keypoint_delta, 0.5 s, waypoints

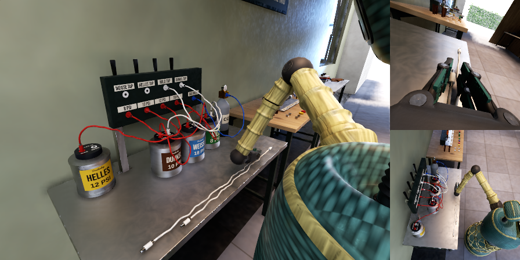R 382 595 1025, 66 30 69, 72 0 -69, 21. Base. Camera 638, 0 39 92, 100 0 0

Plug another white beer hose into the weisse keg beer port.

R505514503513502486483501515 B500500500
